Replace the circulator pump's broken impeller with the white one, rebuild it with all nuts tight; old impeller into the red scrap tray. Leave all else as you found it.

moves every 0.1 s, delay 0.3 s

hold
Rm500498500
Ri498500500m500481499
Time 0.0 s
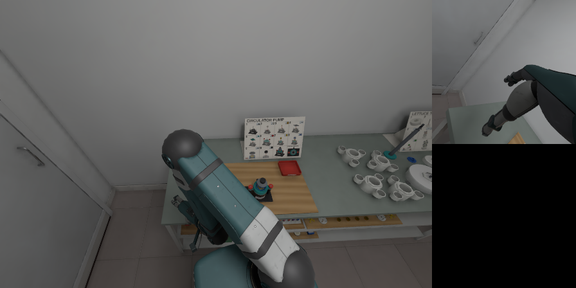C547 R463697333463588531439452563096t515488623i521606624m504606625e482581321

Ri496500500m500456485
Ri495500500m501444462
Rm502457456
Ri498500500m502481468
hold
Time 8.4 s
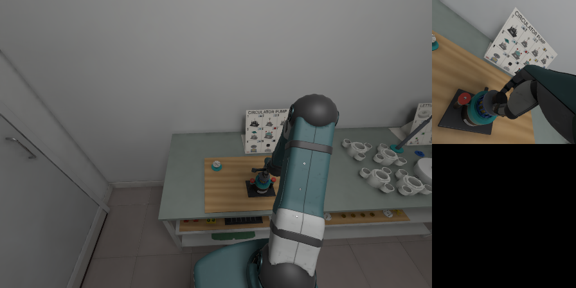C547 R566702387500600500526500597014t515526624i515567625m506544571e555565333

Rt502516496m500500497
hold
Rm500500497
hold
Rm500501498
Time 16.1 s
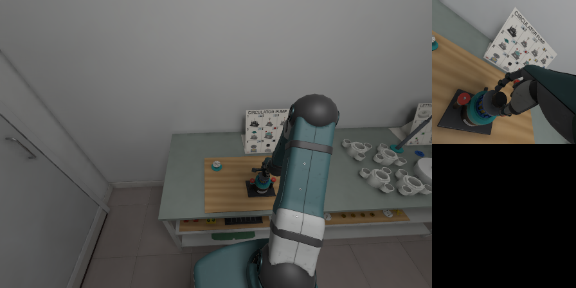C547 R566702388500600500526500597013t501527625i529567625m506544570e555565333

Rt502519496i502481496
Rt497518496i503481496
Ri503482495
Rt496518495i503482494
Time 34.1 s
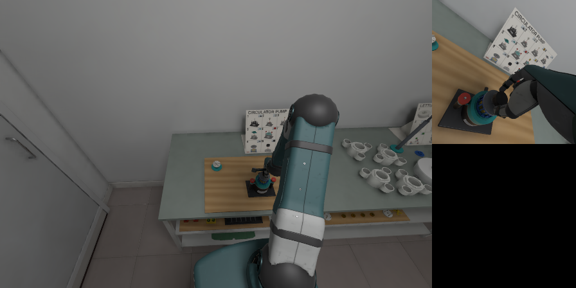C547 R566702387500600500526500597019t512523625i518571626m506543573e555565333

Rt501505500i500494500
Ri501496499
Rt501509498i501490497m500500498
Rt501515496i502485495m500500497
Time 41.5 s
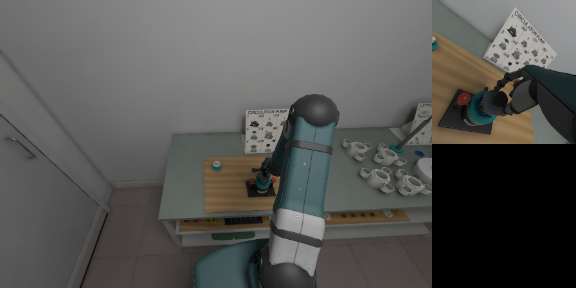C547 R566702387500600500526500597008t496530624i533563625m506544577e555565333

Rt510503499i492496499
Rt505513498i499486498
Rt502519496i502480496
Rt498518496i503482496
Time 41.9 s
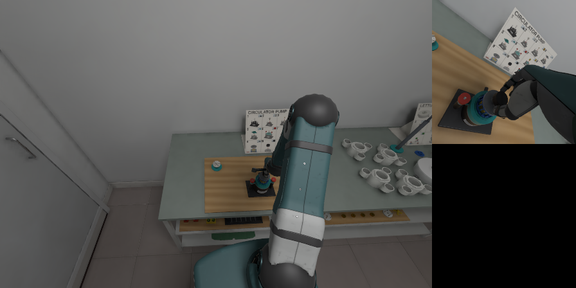C547 R566702387500600500526500597020t514523624i516571625m506544577e555565333

Rt497517495i503482495
Rt497518495i504482494
Rt497519495i504482494
Rt497520495i504481494
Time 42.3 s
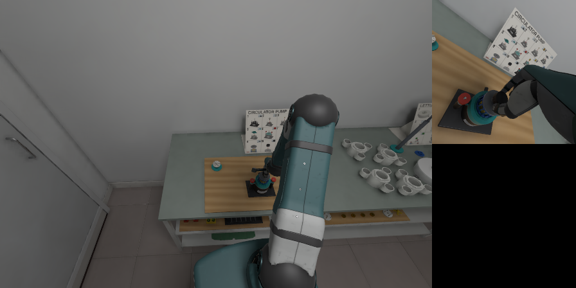C547 R566702387500600500526500597014t515526624i516567625m506544577e555565333

Rt498521496i503481494
Rt500522496i502481494
Rt502522496i501480494
Rt504522496
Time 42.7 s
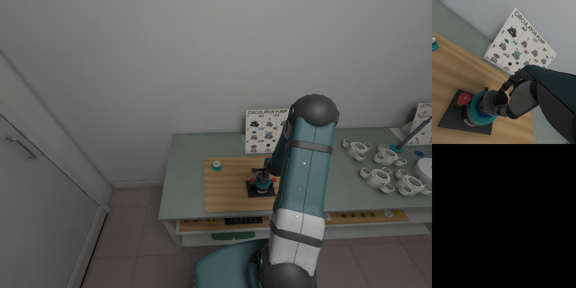C547 R566702387500600500526500597012t508527624i521565625m506544577e555565333

Rt496503500i504497500
Rt496500500i504501500
Rt496498500i504503500
Rt500496500i500505500
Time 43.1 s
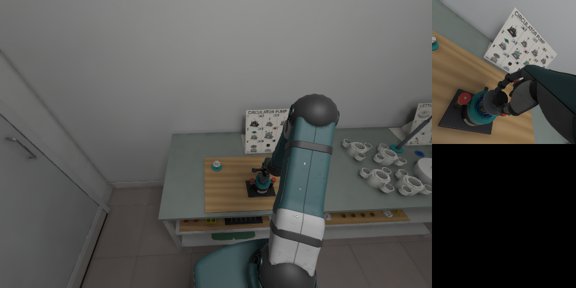C547 R566702387500600500526500597005t500533624i530560625m506544577e555565333

Rt508492500i493509500
Rt516491500i485509500
Rt518493500i483507500
Rt513499500i489500500
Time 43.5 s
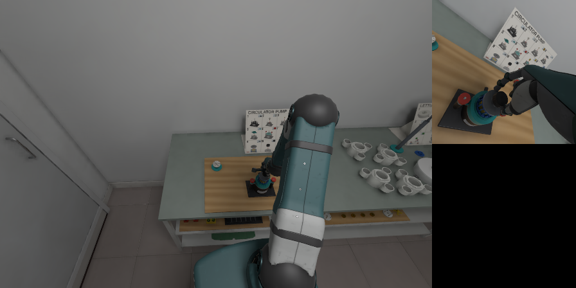C547 R566702387500600500526500597009t497530624i533564625m506544577e555565333

Rt506509498i496490498
Rt502518496i501482496
Rt501519495i502481495
Rt497517496
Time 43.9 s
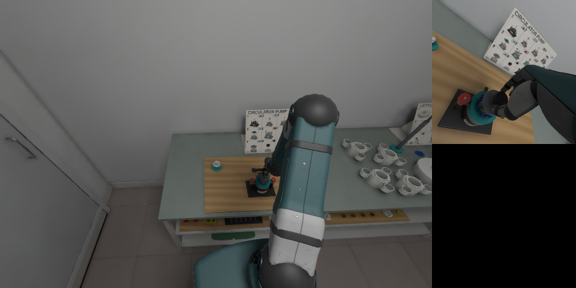C547 R566702387500600500526500597019t516523624i516571625m506544577e555565333

Rt496517496i503482495
Rt496518496i504482495
Rt496520495i505481494
Rt497521495i505481494
Rt498522496i503481494
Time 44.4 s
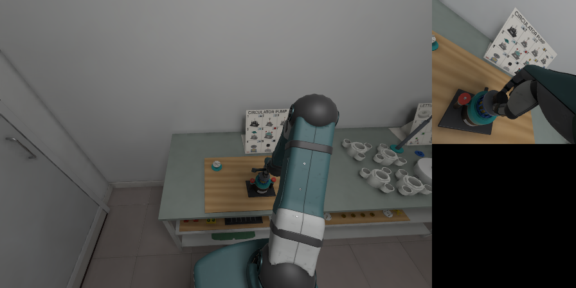C547 R566702387500600500526500597014t514526624i515567625m506544577e555565333

Rt500522496i501480494
Rt503522497
Ri497481494
Rt496502500i505499500
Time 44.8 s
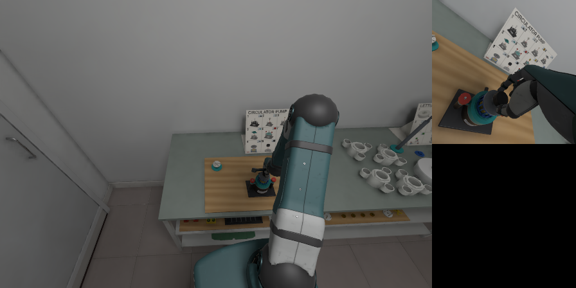C547 R566702387500600500526500597011t506529624i524564625m506544577e555565333

Rt495499500i506502500
Rt497497500i503504500
Rt504493500i496507500
Rt513491500i488509500
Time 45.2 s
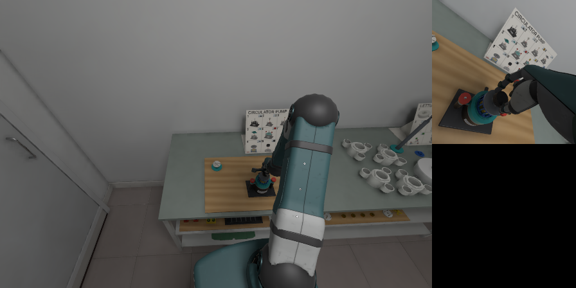C547 R566701387500600500526500597005t499532624i530560625m506544577e555565333

Rt518492499i483508500
Rt515496499i486503500
Rt509505498i493494499
Rt503514497i499485497
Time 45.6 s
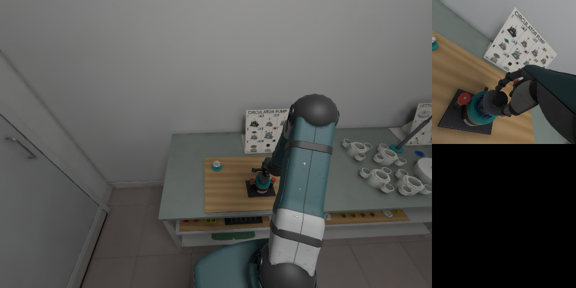C547 R566702387500600500526500597014t502527625i528567625m506544577e555565333

Rt501519496i502480496
Rt497517496i503482495
Rt496517496i503482495
Rt496518495i504482494
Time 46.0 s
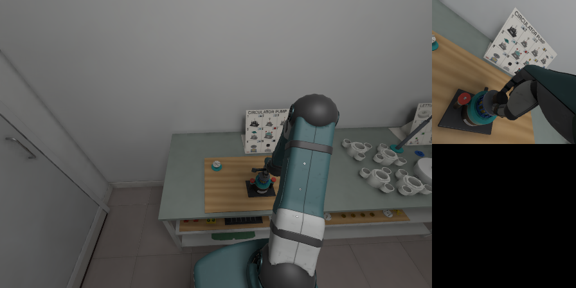C547 R566702387500600500526500597015t516526623i515568625m506544577e555565333

Rt497519495i505481494
Rt497520496i505481494
Rt498521496i504481494
Rt500522496i501480494
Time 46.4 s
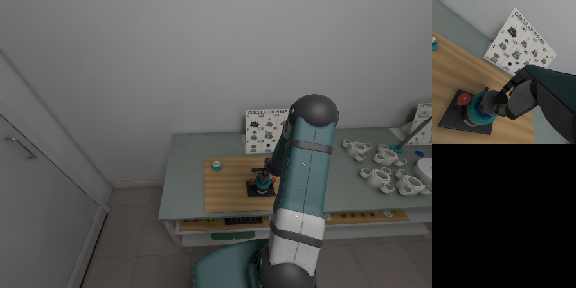C547 R566702387500600500526500597014t513526624i516567625m506544577e555565333

Rt502522496i499480494
Rt504521497i497481494
Rt496502500i504498500
Rt495499500i505501500
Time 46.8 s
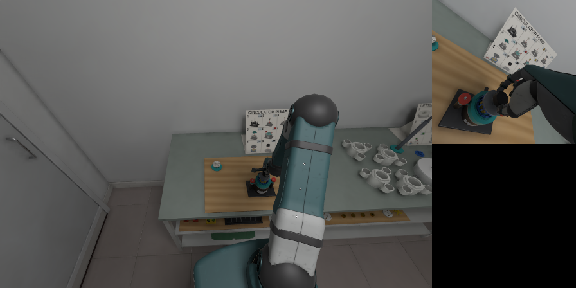C547 R566702387500600500526500597009t504530624i526563625m506544577e555565333

Rt496498500i504503500
Rt501495500i499506500
Rt510492500i491509500
Rt517491500i484509500
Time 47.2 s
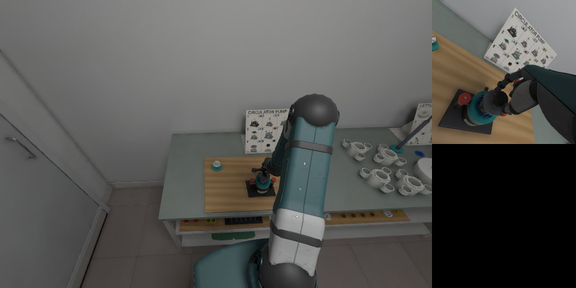C547 R566701387500600500526500597006t498532624i531561625m506544577e555565333

Rt517493500i484506500
Rt511501499i490498499
Rt506511498i498488498
Rt502519496i502481496
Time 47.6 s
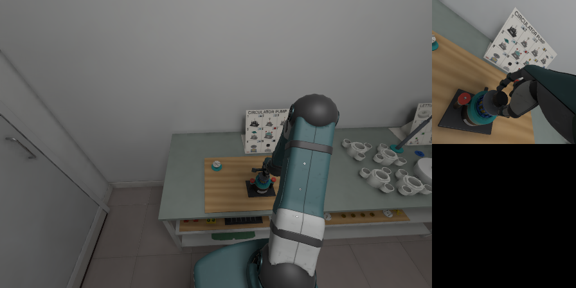C547 R566702387500600500526500597017t505525624i524569625m506544577e555565333

Rt498518496i503481496
Rt497517496i503482495
Rt496518495i503482494
Ri504481494
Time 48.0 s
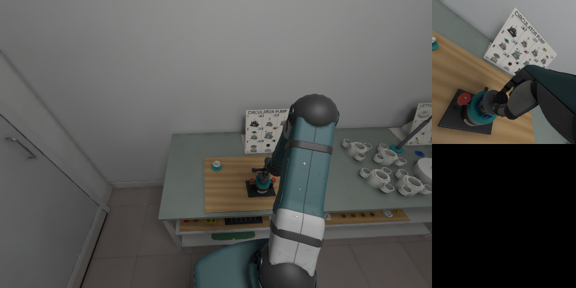C547 R566702387500600500526500597015t516526624i515568625m506544577e555565333

Rt498520495i504481494
Rt499521496i504481494
Rt500522496i502480494
Rt502522497i501480494
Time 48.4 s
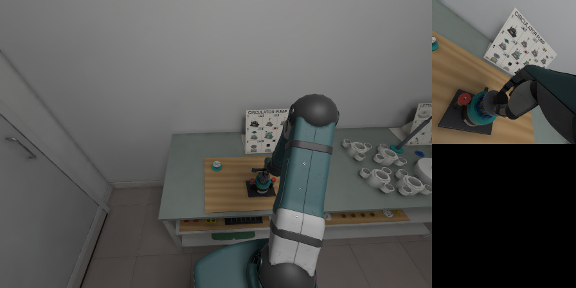C547 R566702387500600500526500597014t511526624i518566625m506544577e555565333

Rt503522497i498480494
Rt496504500i503497500
Rt496500500i504501500
Rt496498500i505503500
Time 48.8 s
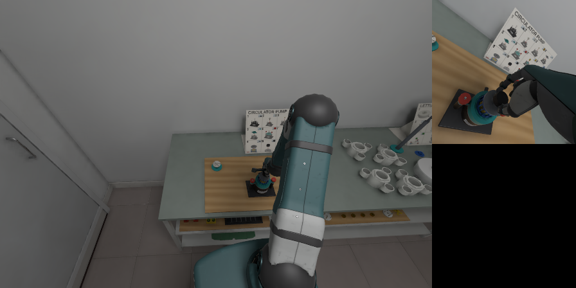C547 R566702387500600500526500597008t503530624i527562625m506544577e555565333

Rt499497500i501504500
Rt506493500i494508500
Rt514491500i486509500
Rt519492500i483507500
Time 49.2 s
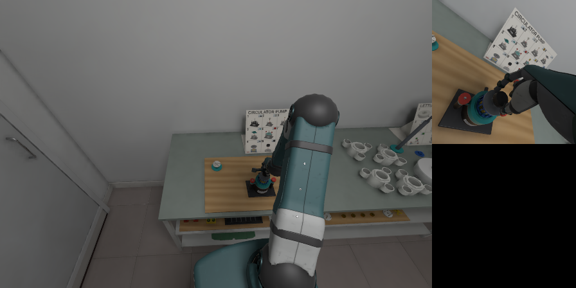C547 R566702387500600500526500597006t497531624i533561625m506544577e555565333

Rt514497500i487501500
Rt508507499i495492499
Rt503516497i501483497
Rt501520495i502480495
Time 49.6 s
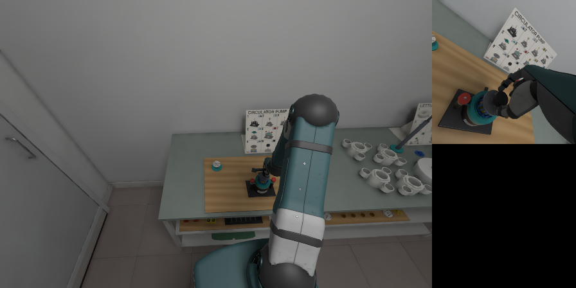C547 R566702387500600500526500597019t509524625i521571625m506544577e555565333

Rt497517495i503481495
Rt496518495
Ri505481494
Rt496519495
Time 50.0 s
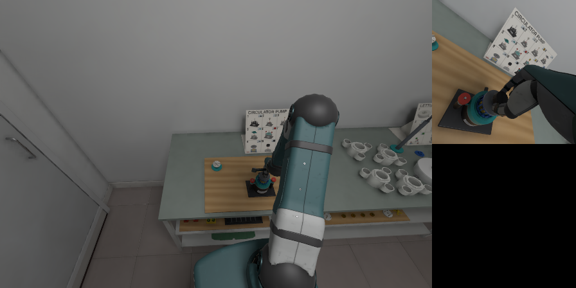C547 R566702387500600500526500597015t516526624i515567625m506544577e555565333

Rt497521495i504480493
Rt499522496i503480494
Rt501522496
Rt503522497i499480494
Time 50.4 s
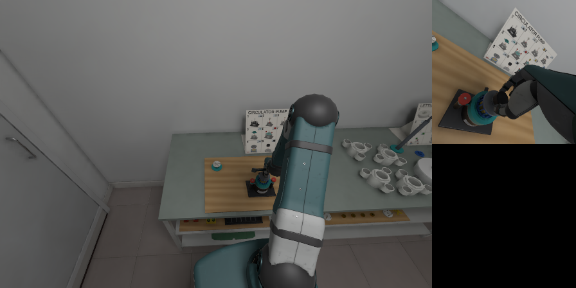C547 R566702387500600500526500597014t511527624i519566626m506544577e555565333

Rt505521497
Rt496502500i504499500
Rt495499500i504502500
Rt497497500i503504500
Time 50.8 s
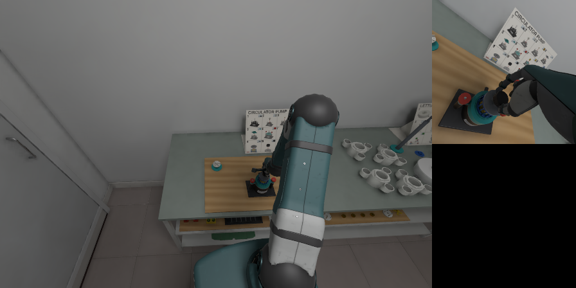C547 R566702387500600500526500597007t502531624i528562625m506544577e555565333

Rt503494500i498507500
Rt511491500i489509500
Rt517491500i483508500
Rt516495500i485504500
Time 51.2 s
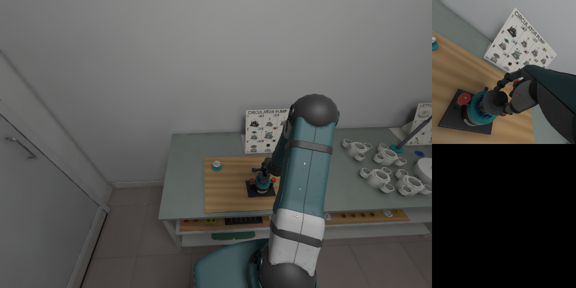C547 R566702387500600500526500597007t496531624i533562625m506544577e555565333

Rt510503499i492496499
Rt505513497i499487497
Rt502519496i502480496
Rt497518496i502481496
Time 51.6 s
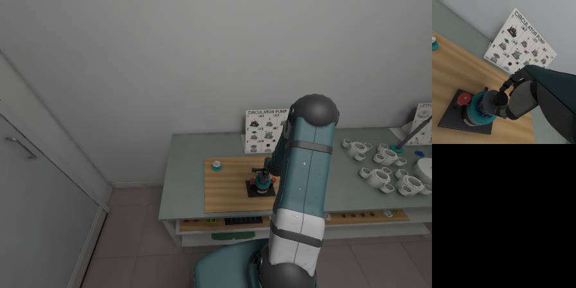C547 R566702387500600500526500597020t512523625i517571625m506544577e555565333

Ri503482495
Rt497518495i504482494
Rt497519495i505481494
Rt497520495i504481494
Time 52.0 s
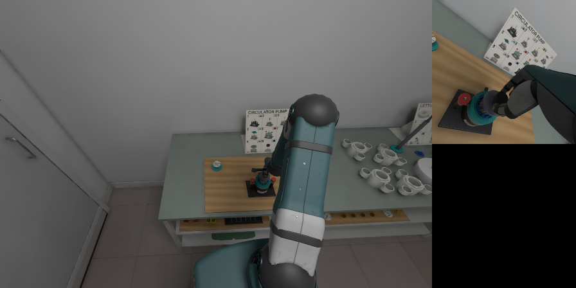C547 R566702387500600500526500597015t515526624i515567625m506544577e555565333

Rt497522496i503481494
Rt499522496i502480494
Rt501523496i500480494
Ri498481494
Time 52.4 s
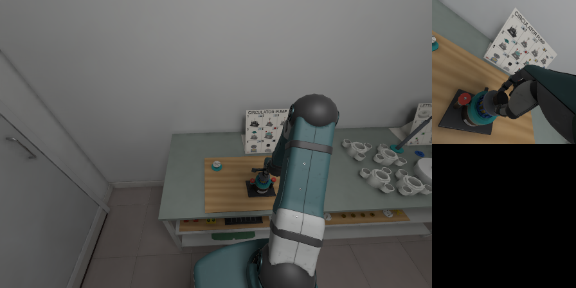C547 R566702387500600500526500597013t509527624i522565625m506544577e555565333

Rt496503500i503498500
Rt495500500i504501500
Rt495498500i504503500
Rt500496500i500505500
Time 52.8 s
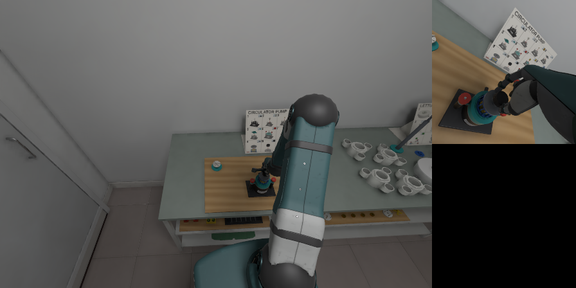C547 R566702387500600500526500597005t500533624i529560625m506544577e555565333

Rt508492500i493508500
Rt516491500i485509500
Rt518493500i483506500
Rt513499500i489500500
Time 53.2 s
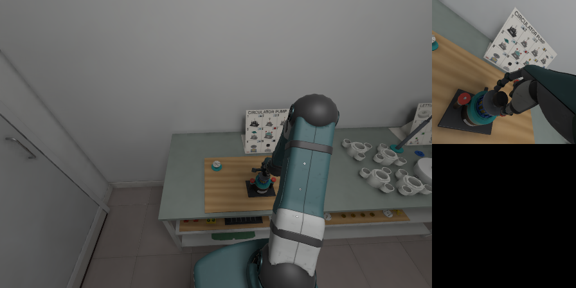C547 R566702387500600500526500597009t497530624i532564625m506544577e555565333

Rt506509498i496490498
Rt502517496i501482496
Rt501519495i502481495
Rt497517495i503482495
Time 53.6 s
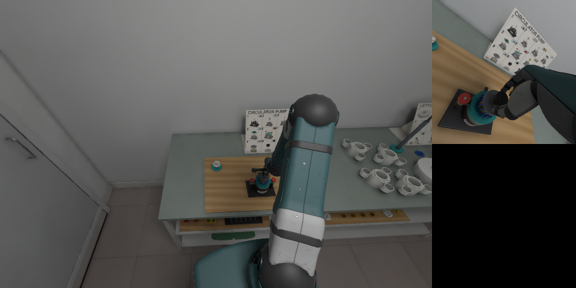C547 R566702387500600500526500597019t515523624i515570625m506544577e555565333

Rt497518496i504482495
Rt496519495
Rt496520495i504481494
Rt497521495i504481494
Rt498522496i504480494
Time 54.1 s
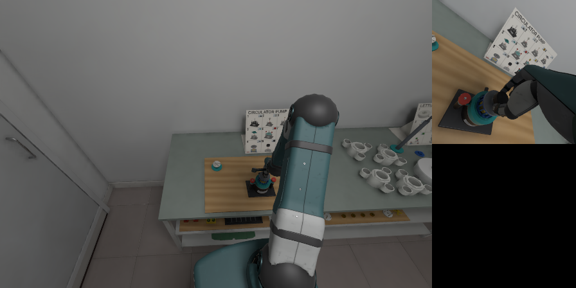C547 R566702387500600500526500597014t514526624i516567625m506544577e555565333

Rt500523496i502480494
Rt502522497i498480494
Rt505521496
Rt495501500i503500500
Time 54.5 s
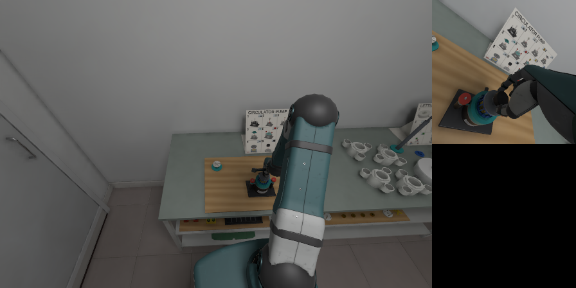C547 R566702387500600500526500597011t506528624i524564625m506544577e555565333

Rt494499500i505502500
Rt497497500i504503500
Rt504494500i497507500
Rt513491500i488509500
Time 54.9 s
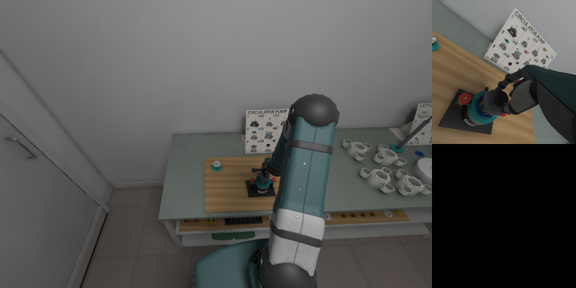C547 R566702387500600500526500597005t499532624i529561625m506544577e555565333

Rt518491500i483508500
Rt515496499i486503500
Rt509505498i493494499
Rt504515497i500485497
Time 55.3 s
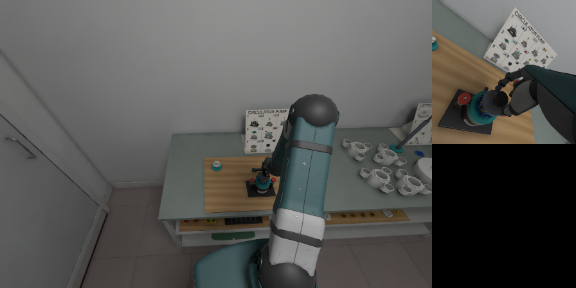C547 R566702387500600500526500597014t501527625i528567625m506544577e555565333

Rt501519496i502480496
Rt497518496i502482495
Ri503482495
Rt497518495i504482494
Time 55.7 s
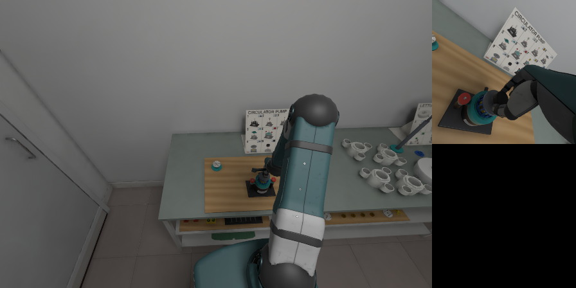C547 R566702387500600500526500597016t516525624i515568625m506544577e555565333

Rt497519495i505481494
Rt497521496i504481494
Rt498522496i503481494
Rt499522496i501480494
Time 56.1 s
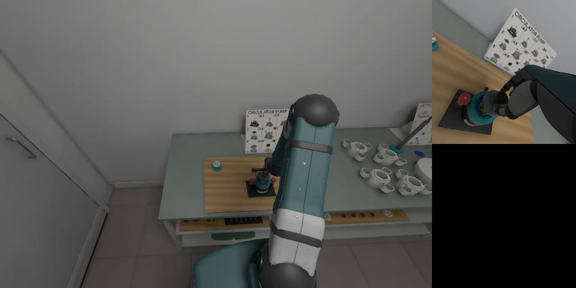C547 R566702387500600500526500597014t512526624i518566625m506544577e555565333

Rt502522496
Rt504522496i498481494
Rt495503500i504498500
Rt494500500i505501500
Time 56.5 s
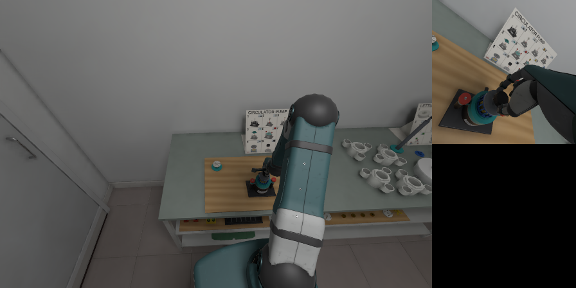C547 R566702387500600500526500597009t504530624i526563625m506544577e555565333

Rt495498500i503503500
Rt501495500i499506500
Rt510492500i491508500
Rt517491500i484509500
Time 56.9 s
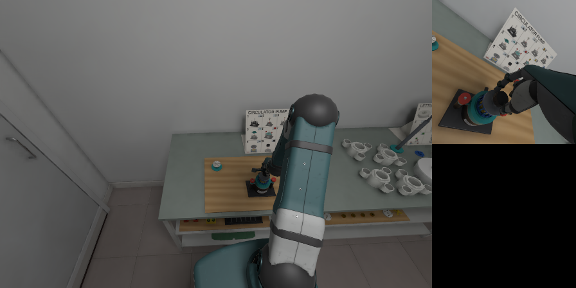C547 R566702387500600500526500597006t497531624i532561625m506544577e555565333

Rt517493500i484506500
Rt511501499i490498499
Rt505511498i497488498
Rt502519496i502481496
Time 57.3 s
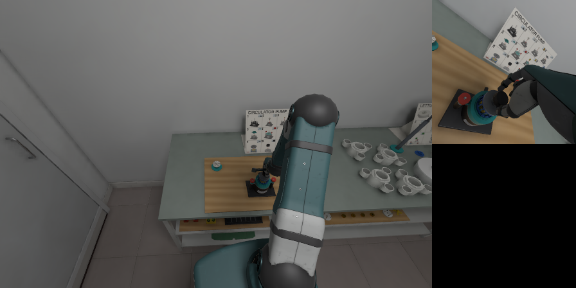C547 R566702387500600500526500597019t508524625i521570625m506544577e555565333

Rt497518495i503481495
hold
Rt497518495i503482495
Rt497519495i504482494
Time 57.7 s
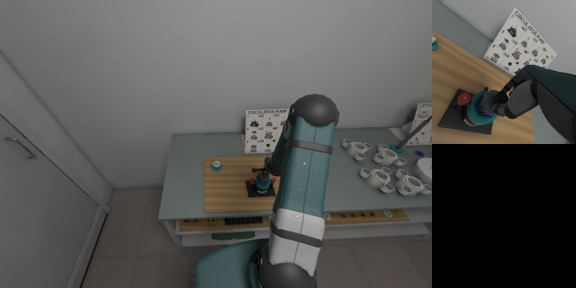C547 R566702387500600500526500597014t515526624i515567625m506544577e555565333

Rt498520495i505481494
Rt498521495i505481494
Rt499522496i503480494
Rt501523496i501480494
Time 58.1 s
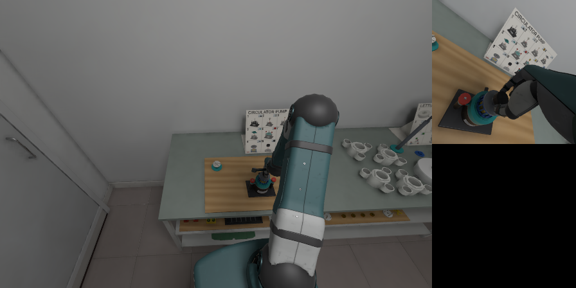C547 R566702387500600500526500597014t511527624i518566625m506544577e555565333

Rt503522497i498480494
Rt507517499i497485496
Rt505510500i498492498
Rt498502500i502500500
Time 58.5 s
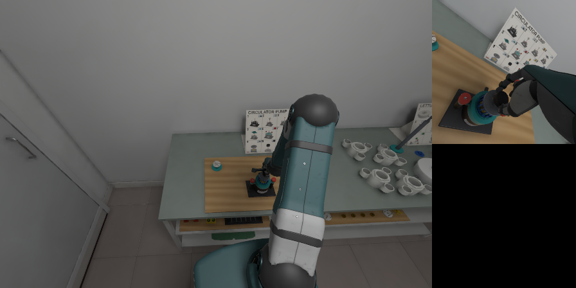C547 R566702387500600500526500597007t502531624i528561625m506544577e556565333

Rt495499499i504503500
Rt498496499i501506500
Rt505492500i494509500
Rt514491500i487509500
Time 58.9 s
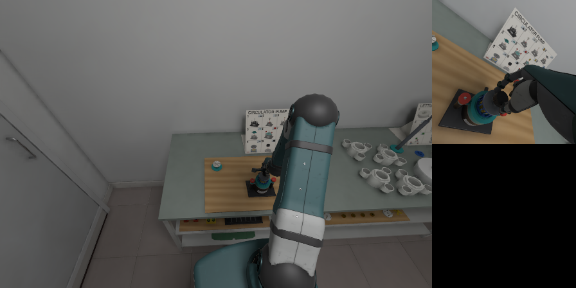C547 R566701387500600500526500597006t499532625i532560625m506544577e555565333

Rt516492500i484507500
Rt499501500i501499500
Rt503499500i497501500m500500498
Rt504499500i496501500m500499497
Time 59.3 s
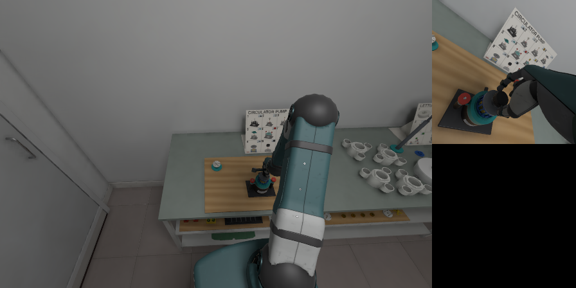C547 R566702387500600500526500597018t506524625i524570625m506544577e555565333

Rt508504500
Rt505508500i496498500
Rt502507500i499496500
Rt501501500i499495500
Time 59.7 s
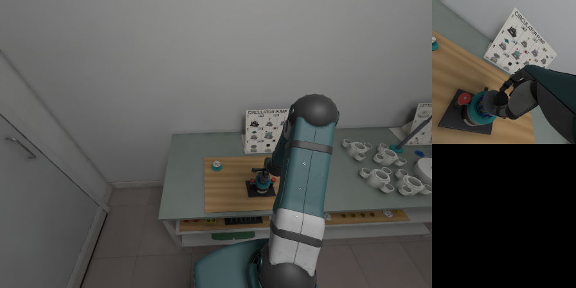C547 R566702387500600500526500597020t512523625i518572625m506544575e555565333

Ri499495500
Rt501507498i500496499
Rt501515496i501491497m500500497
Rt502520494i502486496
